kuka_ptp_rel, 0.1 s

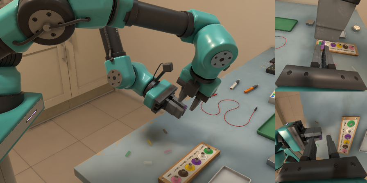R joints -19 58 56 2 79 140, 732 -18 164, -23 29 -93, 82 -45 -35, 30. L joints -19 48 112 -1 -41 153, 710 2 114, 82 -45 -35, -52 -85 -13, 8. Camera 682 -708 559, -12 87 -48, 99 14 0

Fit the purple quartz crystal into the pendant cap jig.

R: PTP_REL {A1 -0.04, A2 0.01, A3 0.52, A4 0.01, A5 -0.53, A6 0.02}
R: GRIP(19.8)
L: GRIP(5.5)
